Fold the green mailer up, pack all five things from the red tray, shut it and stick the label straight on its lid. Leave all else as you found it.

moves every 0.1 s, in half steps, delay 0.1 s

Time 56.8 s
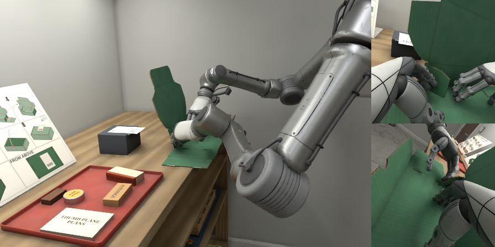C515 R513590546497600497448496415103t509490633i524612635m507613636r489613631e609553572 L502582511520561576597500474052t513484634i525416636m506415635r488413632e538564381

L520486410466468532500e540516468
L523488407463460540500i500499499e550526484
Rt501507502 L535496410465456541500e560534496
Rm499500501 L550504416468460538500i500499500e568538502
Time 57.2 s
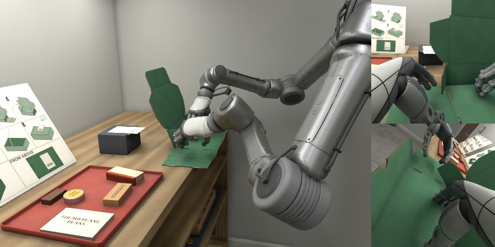C515 R513590546497600498448496414103t509490633i524612635m506613635r489613631e609553572 L504580492490578562598518494052t513484634i525415636m506415635r488413632e546567374

L566512439475470528500e566536506
L576522477e558530513
L560524518496496503500e540526531
L525516548e513520555
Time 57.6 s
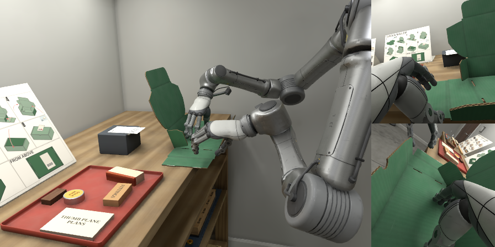C515 R513590546497600498448497414103t509490633i524612635m506613635r489613631e609554572 L517582479462581544592537510053t513484634i525414636m506415635r488413632e560574375

L490502553498500499500e487510558
Rt501507502 L464490538e471498541
L452482525e464492529
L453480528500502496500e464492532
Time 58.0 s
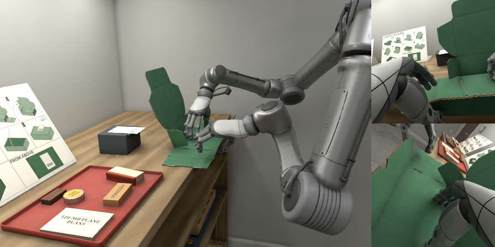C515 R513590546497600498448497414103t509490633i524612635m507613635r489613631e609553572 L516583488462582543592537510053t513484634i525414636m506415635r488413632e559576385

L460482541499504493500e466494541
L471486550499506488500e467494549
L482490556500506487500e472494553
L492494556500508487500t500498500e477494551
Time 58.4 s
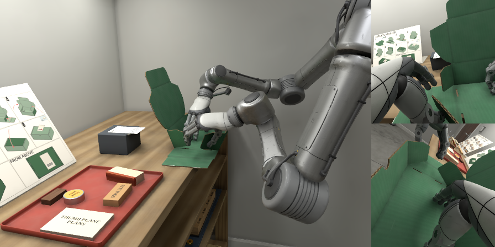C515 R513590546497600498448497414103t509490633i524612635m506613635r489613631e609553572 L508579496468584544594532507054t513485634i525414636m506415635r488413632e551575393

L506498556499510488500e485496548
Rm499499502 L518502554500510491500e494500544
L525506548504508493500e505504536
L530510539506504496500m501497501e514508527
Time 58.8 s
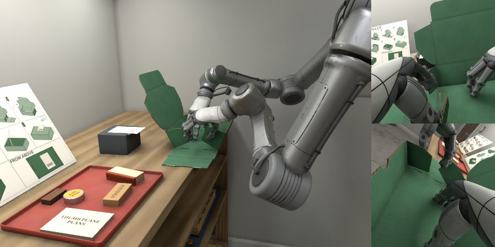C515 R513590546497600498448497414103t509490633i524612635m506613635r489613631e609553572 L510579508478586545597524501051t513483634i525414636m506417634r488413632e548574404

L525510526
L513506509503500499500m500498501
Lm500500501
Rt501507502 Lt500501501m500501500
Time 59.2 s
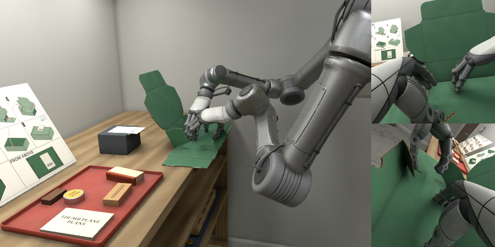C515 R513590546497600498448497414103t509490633i524612635m506613635r489613631e609554572 L515580514480586548597523500052t513483634i525414636m507414635r488413632e551575408

L498500499
Lt500502500
hold
hold
L498502499
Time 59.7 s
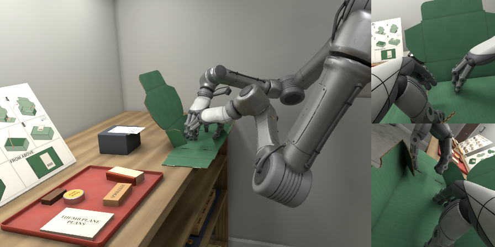C515 R513590546497600498448497414103t509490633i524612635m506613635r489613631e609554572 L515580514480585548597523500052t513483634i525414636m507415635r488413632e551575408

hold
hold
hold
Rm499498502 L482496482t500499500r500503500
L464490460503500499500t500494500i500503500m500502500
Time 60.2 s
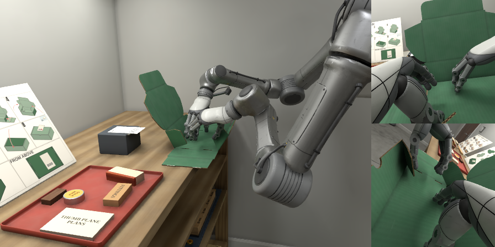C515 R513590546497600498448497414103t509490633i524612635m506613635r489613631e609554572 L514580514480585548597523500053t513484634i525414636m507415635r488414632e551575408

L458488431513500497500t501488498i500507499m500504499e492492416
L467490404524500496500t501483497i500510499m500506499e511490374
L490498388539506493500t499503500i500499500m500501500e543488336
L520508387550514484500m500498501
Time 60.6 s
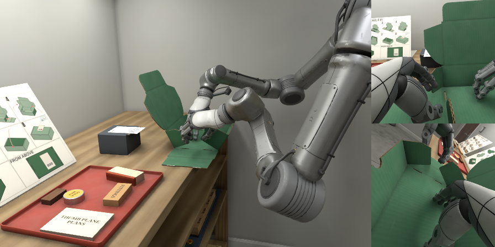C515 R513590546497600498448496414103t509490633i524612635m506613635r489613631e609553572 L507578498482579559598520502033t515470632i525423635m507419635r488416632e550574391

L558520404555524478500
Rm500498502 L589530428559532475500
L602536443561534476500
L597544447563530475500
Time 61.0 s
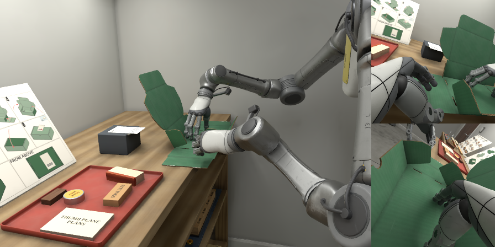C515 R512590546497600497448496414103t509490633i524612635m506613636r489613631e609554572 L522581480507551586599506488047t513481634i525417635m507417636r488416632e570569356

L570564465565514481500
L538584485567494486500
Rm499498501 L513592504563478489500
L496584513556472490500
